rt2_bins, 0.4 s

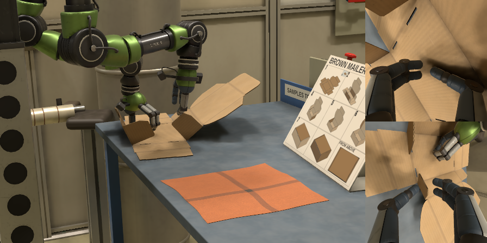R 386 -63 127, -1 56 -83, 22 81 55, 27, tips 0 -23 145, 12 21 147, -12 22 147. L 333 82 12, 30 -45 -84, -46 70 -54, 13, tips 0 16 129, 12 -14 130, -12 -14 131. Base. Camera -243 -1759 536, 34 91 -25, 93 -36 -4

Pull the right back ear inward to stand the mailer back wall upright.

0 140 134 127 119 154 142 197 128 127 128 128 129 128 128 128 128 128 128 128 128 128 128 212 128 128 128 128 128 128 128 128 128 128 128 128
